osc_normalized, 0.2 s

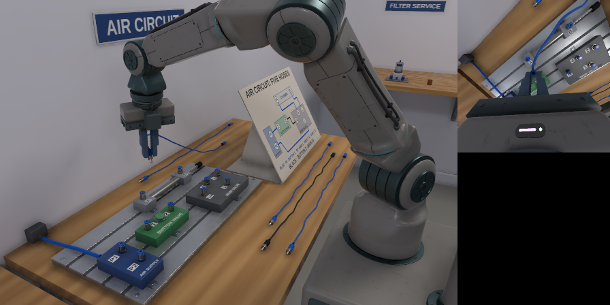R 582 137 177, 12 -6 -99, -53 -85 -1, 10. Base. Camera 49 715 516, 44 -80 -41, -88 -48 0

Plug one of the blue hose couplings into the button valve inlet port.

[-0.071, 0.098, -0.007, -0.073, -0.127, 0.170, 1.00, 0.000, 0.000, 0.000]
